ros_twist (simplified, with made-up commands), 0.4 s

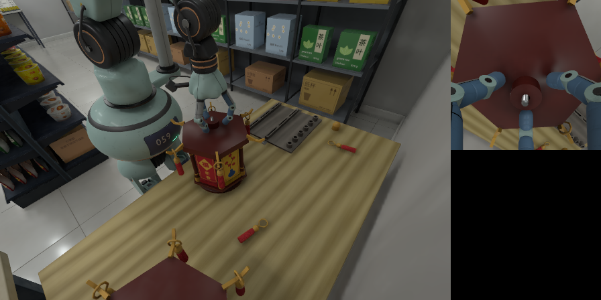R 285 48 223, 0 -1 -100, -15 99 -1, 54, tips 0 -35 147, 30 18 146, -30 18 146. Base. Camera 615 -297 562, -47 55 -69, 81 59 -8

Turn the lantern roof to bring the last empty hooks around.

twist: {linear: {x: 0.000, y: 0.000, z: 0.000}, angular: {x: 0.00, y: 0.00, z: 0.00}}
gripper: {position: 0.041}
thumb: {thumb_x: 0.000, thumb_y: 0.023, thumb_z: 0.000}
index: {index_x: -0.015, index_y: -0.007, index_z: 0.000}
middle: {middle_x: 0.018, middle_y: -0.012, middle_z: -0.002}
cmd_vel: {linear: {x: 0.000, y: 0.000}, angular: {z: 0.000}}
